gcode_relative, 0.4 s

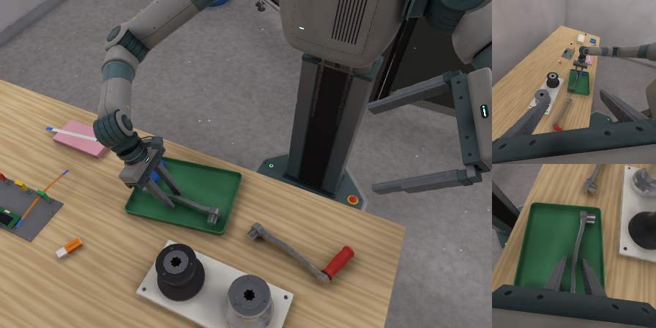R 536 -233 22, -6 43 -90, 99 15 0, 36. L 494 211 445, 12 -74 -66, -88 -39 28, 128. Camera 935 207 905, -53 -29 -80, -47 88 0

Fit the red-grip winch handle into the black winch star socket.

T1 G91 G1 X0.6 Y-5.8 Z11.1
T2 G91 G1 X1.5 Y-2.0 Z-15.8 A1.1 B-1.0 C-1.5 S128.0
